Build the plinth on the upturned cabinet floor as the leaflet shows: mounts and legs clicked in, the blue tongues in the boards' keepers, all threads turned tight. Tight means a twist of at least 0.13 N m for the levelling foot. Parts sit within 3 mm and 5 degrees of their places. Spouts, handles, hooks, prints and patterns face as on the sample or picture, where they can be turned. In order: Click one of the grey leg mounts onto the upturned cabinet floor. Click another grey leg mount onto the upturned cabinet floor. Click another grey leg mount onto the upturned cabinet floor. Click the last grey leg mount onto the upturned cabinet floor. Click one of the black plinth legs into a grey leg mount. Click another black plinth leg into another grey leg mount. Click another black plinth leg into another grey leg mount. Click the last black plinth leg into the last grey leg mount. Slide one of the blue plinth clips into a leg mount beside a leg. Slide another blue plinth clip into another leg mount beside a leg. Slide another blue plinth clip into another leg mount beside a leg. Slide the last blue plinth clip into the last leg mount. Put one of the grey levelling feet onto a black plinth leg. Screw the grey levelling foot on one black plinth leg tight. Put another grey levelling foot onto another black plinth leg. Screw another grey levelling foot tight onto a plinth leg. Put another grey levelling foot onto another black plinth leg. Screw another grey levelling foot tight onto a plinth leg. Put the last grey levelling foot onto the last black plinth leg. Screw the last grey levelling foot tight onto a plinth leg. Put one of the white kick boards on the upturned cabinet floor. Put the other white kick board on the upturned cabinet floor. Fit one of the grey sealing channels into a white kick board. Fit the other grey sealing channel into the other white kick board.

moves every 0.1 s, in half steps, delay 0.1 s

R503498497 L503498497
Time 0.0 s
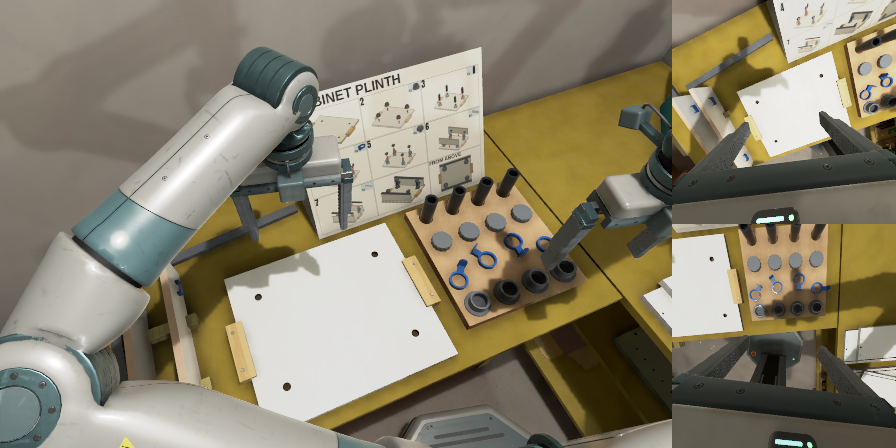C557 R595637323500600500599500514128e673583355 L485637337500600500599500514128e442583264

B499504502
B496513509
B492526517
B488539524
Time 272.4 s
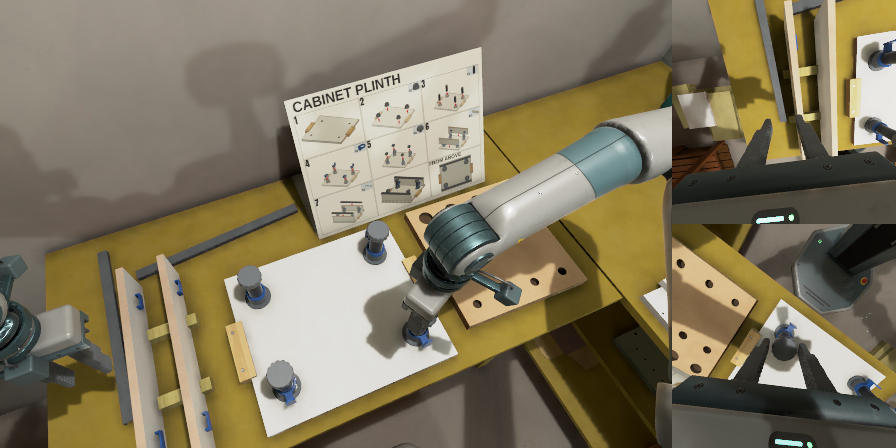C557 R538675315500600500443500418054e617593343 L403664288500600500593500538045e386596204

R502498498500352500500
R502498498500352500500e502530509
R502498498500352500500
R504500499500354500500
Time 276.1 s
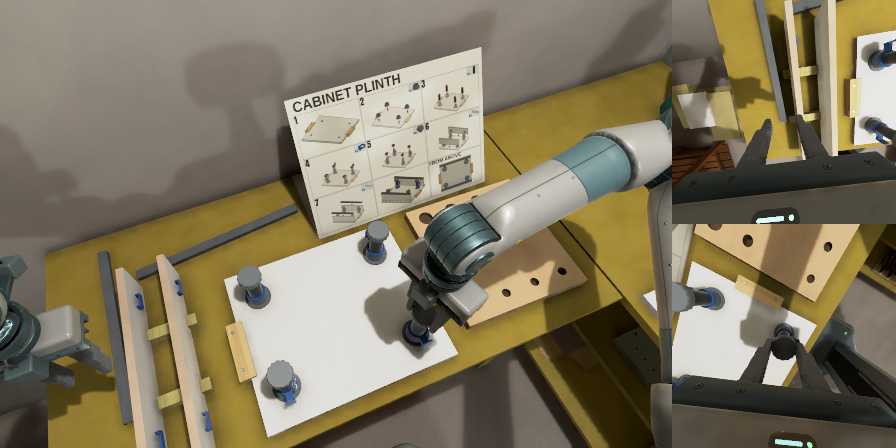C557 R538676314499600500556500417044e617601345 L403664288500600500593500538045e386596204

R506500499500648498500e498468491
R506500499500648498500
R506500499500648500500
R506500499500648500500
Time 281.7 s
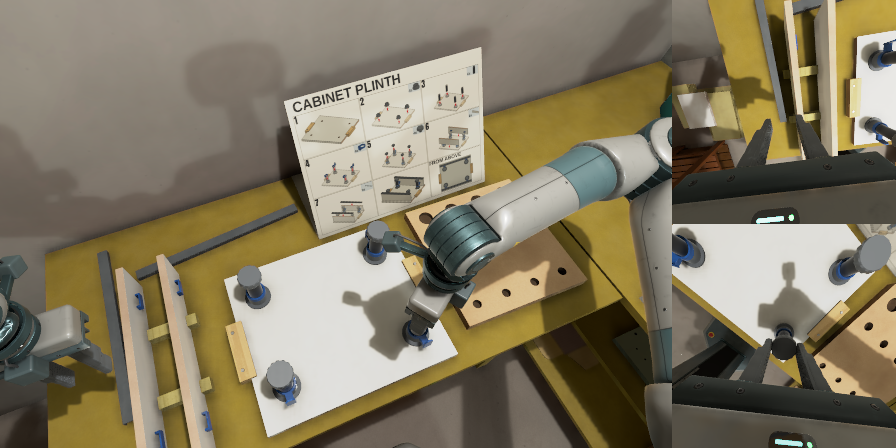C557 R538676314500600500562500579045e616611348 L403664288500600500593500538045e386596204

R502498500502624500500
R504498501502640500500
R504498501502646500500e503474495
R504498501500648500500
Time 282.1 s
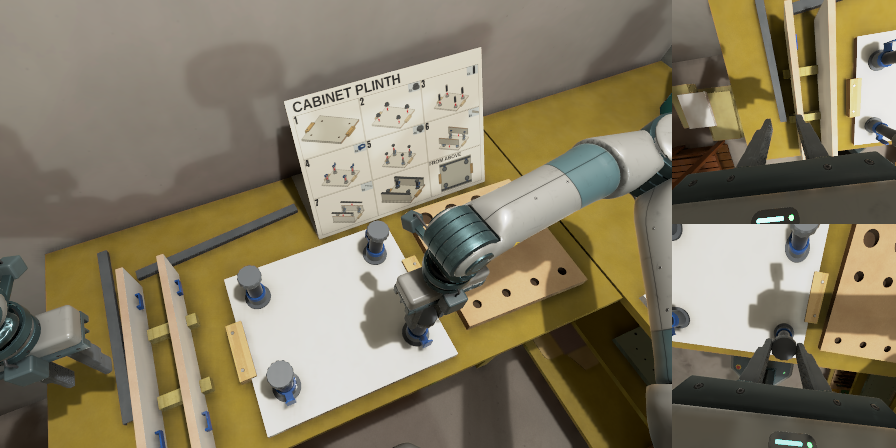C557 R538676314500600500596500528045e616609347 L403664288500600500593500538045e386596204

R504498501500650500500
R504498501502650500500e501472494
R504498501502650500500
R506498501502648500500e500470492
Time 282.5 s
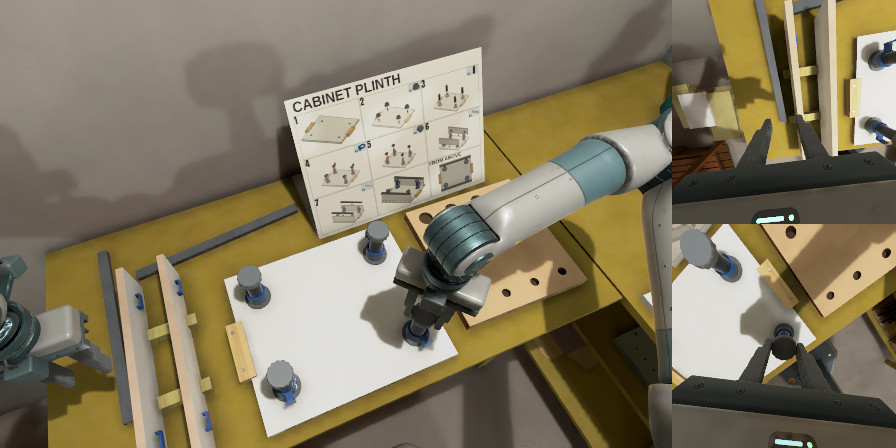C557 R538676314500600500585500448045e617605346 L403664288500600500593500538045e386596204

R506498501500648500500
R506498501500648500500e500468490
R506498499500650498500
R506498499500650498500
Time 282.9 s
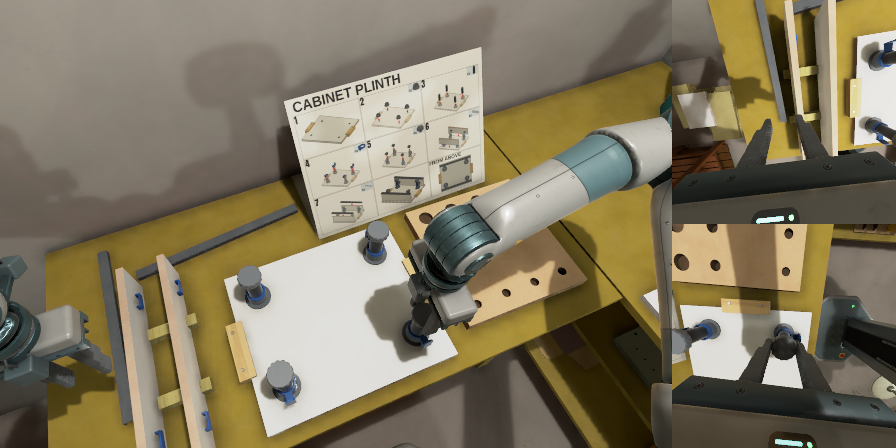C557 R538676314500600500519500402045e617600345 L403664288500600500593500538045e386596204

R506498499500650498500
R506498499500648498500e496470491
R506498499500648498500
R507498497500648498500
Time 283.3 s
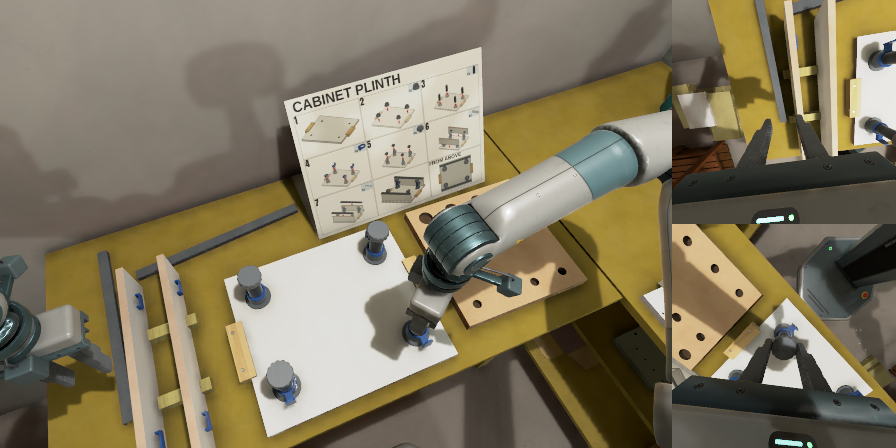C557 R538676315499600500440499420045e617596344 L403664288500600500593500538045e386596204

R507498497500648498500e494464489
R505498497500648498500
R505498497500648498500
R505498497500650500500
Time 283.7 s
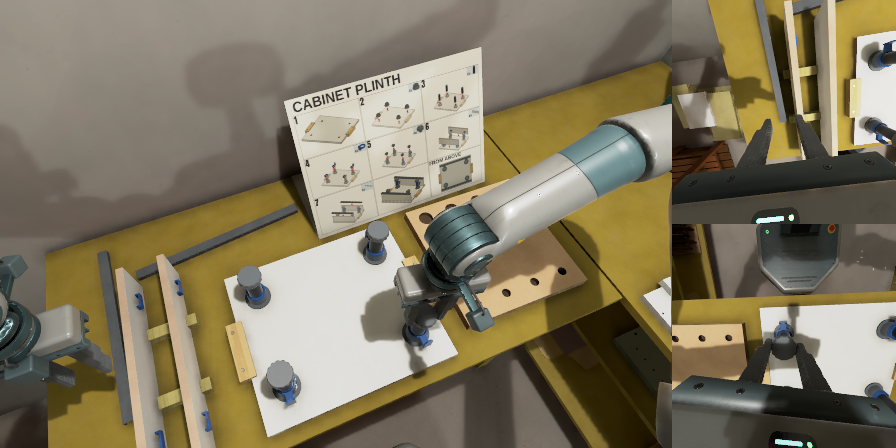C557 R538676315500600500400500491045e617590342 L403664288500600500593500538045e386596204

R505498497500650500500e493466486
R505498497500642500500
R505498497500602500500
hold
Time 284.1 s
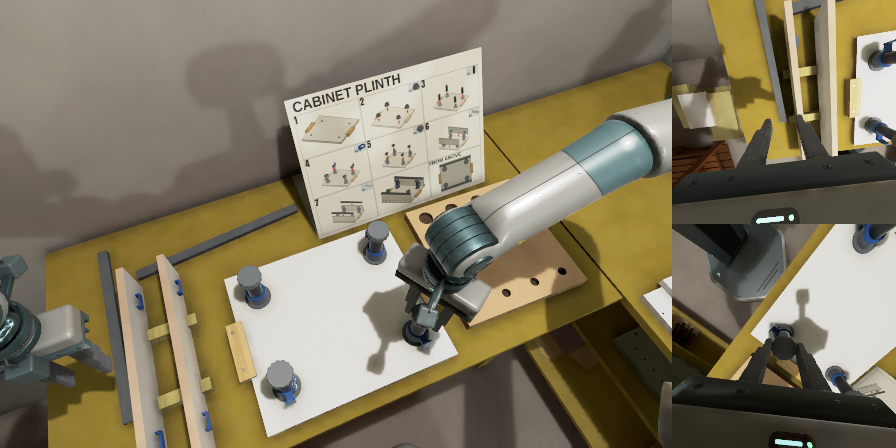C557 R538677315500600501425499566045e616585340 L403664288500600500593500538045e386596204

hold
hold
hold
R502498498
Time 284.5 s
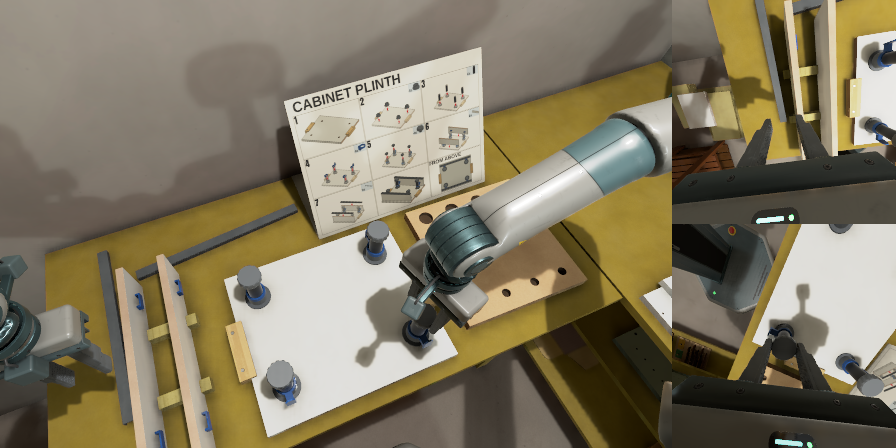C557 R538677315500600501437499578045e616583339 L403664288500600500593500538045e386596204

R502498498498500500510
R502498498498500500509
R502498498500500500500
hold
R502498498500474500500
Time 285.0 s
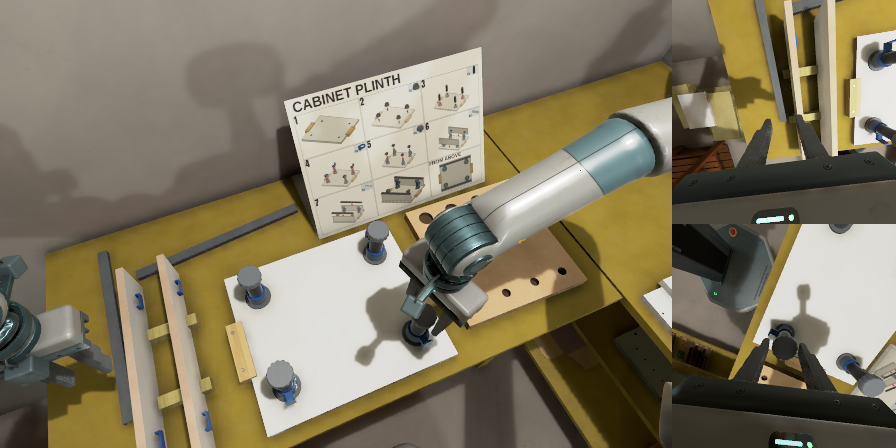C557 R538676315500600500437500578054e616583339 L403664288500600500593500538045e386596204

R502498498500430500500e500516508
R502500498500390500500
R502500498500366500500
R502500498500356500500e503534513
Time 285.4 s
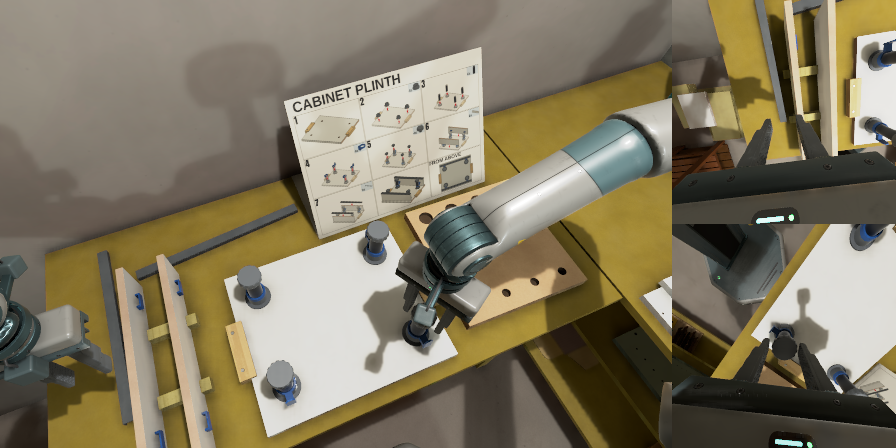C557 R538676314500600500417500555054e616585340 L403664288500600500593500538045e386596204

R502498500500354500500
R502498500500354500500
R502498498500352500500e503534513
R502500498500352500500
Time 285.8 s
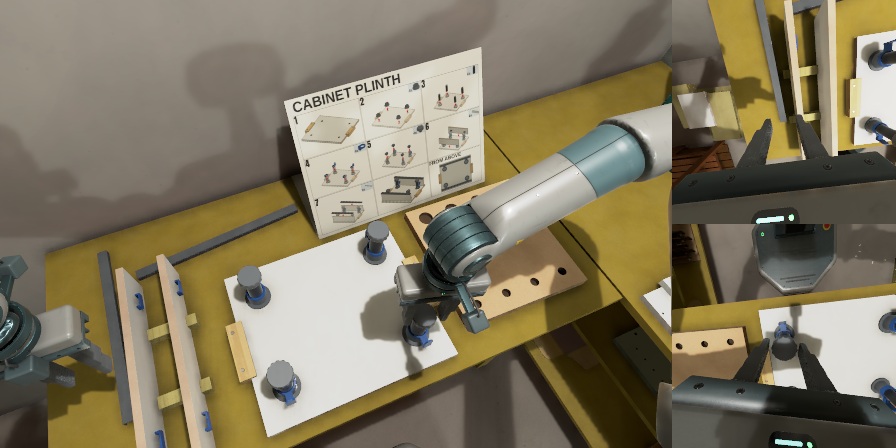C557 R538676315500600500403500477054e616591342 L403664288500600500593500538045e386596204

R502500498500352500500e502528511
R502500498500352500500
R502498498500352500500
R502498498500352500500e502528509
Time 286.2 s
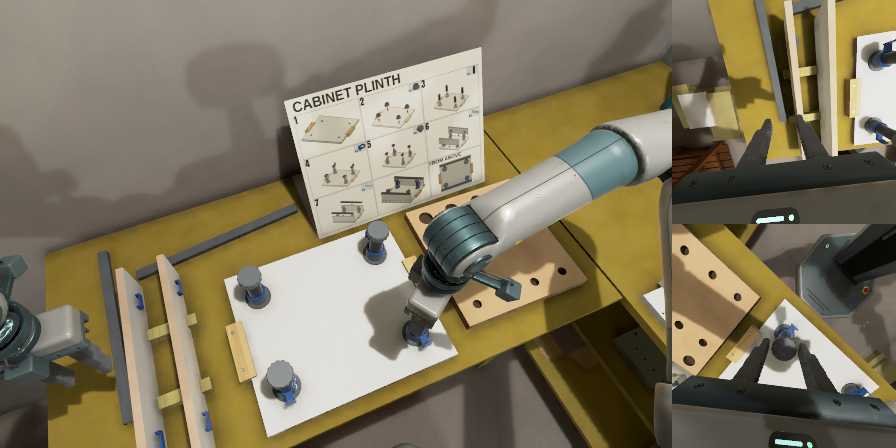C557 R538676315500600500452500413054e616595344 L403664288500600500593500538045e386596204

R504498499500354500500
R502500498500354500500
R502500498500354500500e502530509
R502500498500352500500
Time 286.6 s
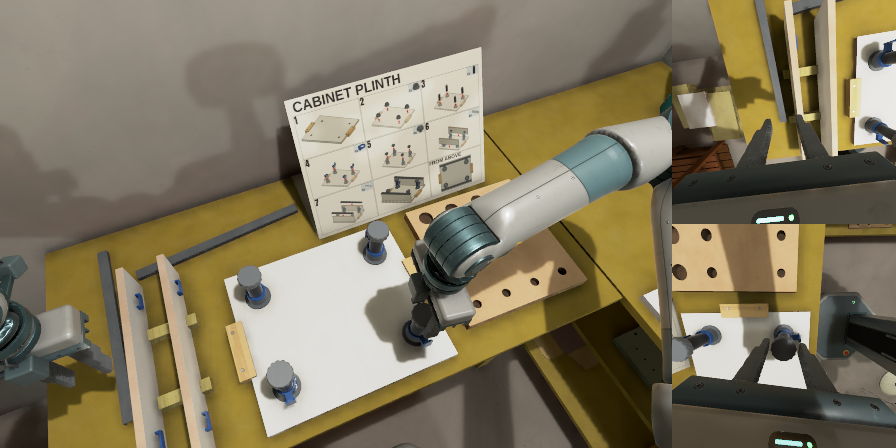C557 R538676314500600501532500405054e617600345 L403664288500600500593500538045e386596204

R502498500500352500500
R502498498498352500500e501526506
R502498498498352500500
R502498498500352500500
